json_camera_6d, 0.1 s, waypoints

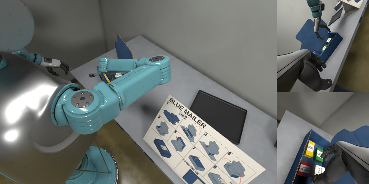R -155 -84 981, 9 61 79, -5 -79 61, 57, tips 15 11 125, 21 83 125, 4 83 125. L -458 -111 970, 7 47 88, -94 32 -10, 36, tips 15 -21 124, 21 -73 126, 4 -72 125. Base. Camera 1622, 1 -62 -79
{"right": {"position": [-0.155, -0.084, 0.981], "rotation": [-0.994, 0.099, 0.040, -0.054, -0.788, 0.614], "gripper": 0.057, "thumb": [0.015, 0.011, 0.125], "index": [0.021, 0.083, 0.125], "middle": [0.004, 0.083, 0.125]}, "left": {"position": [-0.458, -0.111, 0.970], "rotation": [0.325, 0.822, -0.467, -0.943, 0.318, -0.096], "gripper": 0.036, "thumb": [0.015, -0.021, 0.124], "index": [0.021, -0.073, 0.126], "middle": [0.004, -0.072, 0.125]}, "base": [0.000, 0.000, 0.000]}

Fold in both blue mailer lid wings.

{"right": {"position": [-0.155, -0.084, 0.982], "rotation": [-0.994, 0.095, 0.044, -0.048, -0.787, 0.615], "gripper": 0.057, "thumb": [0.015, 0.011, 0.125], "index": [0.021, 0.082, 0.125], "middle": [0.004, 0.084, 0.125]}, "left": {"position": [-0.458, -0.111, 0.970], "rotation": [0.312, 0.828, -0.466, -0.947, 0.310, -0.084], "gripper": 0.036, "thumb": [0.016, -0.021, 0.124], "index": [0.021, -0.072, 0.126], "middle": [0.004, -0.072, 0.125]}, "base": [0.023, 0.082, -0.186]}
